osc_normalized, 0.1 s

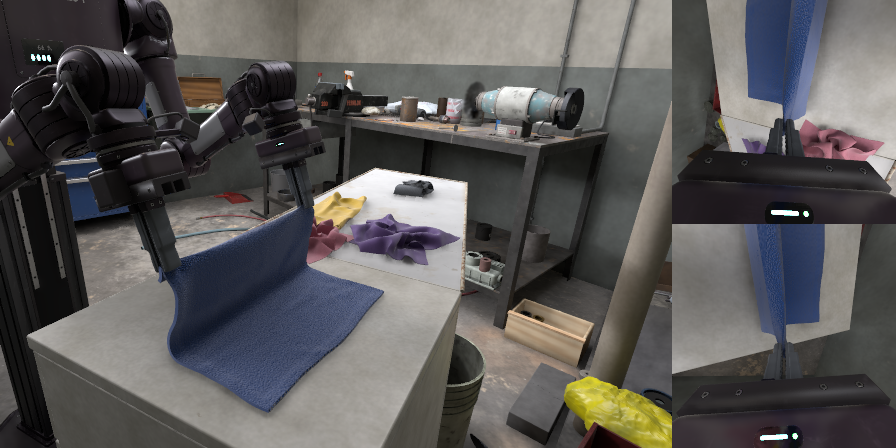R 532 -174 944, 33 -1 -94, 94 -4 33, 4. L 548 124 944, 33 -1 -94, -94 3 -33, 4. Base. Camera 901 -492 1160, -40 85 -34, 90 44 4

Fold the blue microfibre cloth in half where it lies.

[0.079, -0.001, -0.032, -0.002, 0.036, 0.000, 0.93, 0.085, -0.004, -0.034, -0.011, 0.025, 0.001, 0.93, 0.000, 0.000, 0.000]
